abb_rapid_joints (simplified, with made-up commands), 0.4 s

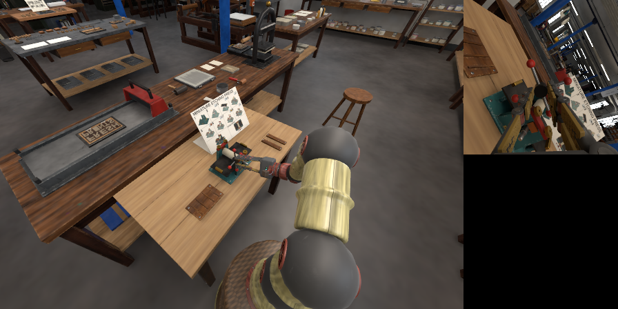R joints 49 -2 69 88 91 75 -37, 536 -166 187, 80 55 -23, 43 -27 86, 28. Torso joints 269. Base. Head -29 48. Camera 44 151 898, 58 -32 -75, -48 -88 0
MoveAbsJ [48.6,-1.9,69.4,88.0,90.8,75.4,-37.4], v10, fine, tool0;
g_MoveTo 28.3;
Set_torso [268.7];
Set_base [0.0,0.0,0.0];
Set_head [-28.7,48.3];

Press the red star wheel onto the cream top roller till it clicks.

MoveAbsJ [57.9,9.6,75.3,77.5,94.9,86.1,-53.0], v300, fine, tool0;
g_MoveTo 0.3;
Set_base [-0.1,0.2,0.0];
